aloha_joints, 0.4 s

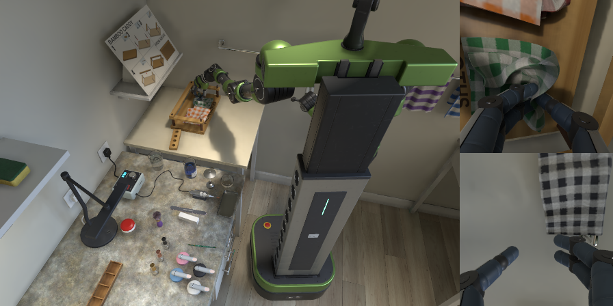R joints -47 -6 127 -38 -95 50, 502 -52 245, 96 -26 -11, 11 -2 99, 45, tips 0 -32 145, 12 31 147, -12 30 147. L joints 20 47 34 -53 -56 -105, 712 563 62, 7 24 -97, 26 93 25, 0, tips 0 7 146, 12 -6 147, -12 -6 148. Torso joints 632. Base. Camera -855 403 1219, 68 -2 -73, -2 -100 0
[0.356, 0.827, 0.599, -0.923, -0.977, -1.831, 0.00, 0.000, 0.007, 0.146, 0.012, -0.006, 0.147, -0.012, -0.006, 0.148, -0.813, -0.111, 2.218, -0.663, -1.660, 0.865, 0.36, 0.000, -0.032, 0.145, 0.012, 0.031, 0.147, -0.012, 0.030, 0.147, 0.632, 0.000, 0.000, 0.000]

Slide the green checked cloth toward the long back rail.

[0.355, 0.918, 0.346, -1.113, -0.883, -1.608, 0.00, 0.000, -0.011, 0.137, 0.012, 0.007, 0.141, -0.012, 0.011, 0.140, -0.813, -0.111, 2.218, -0.664, -1.661, 0.865, 0.36, 0.000, -0.031, 0.145, 0.012, 0.030, 0.147, -0.012, 0.031, 0.147, 0.632, 0.000, 0.000, 0.000]
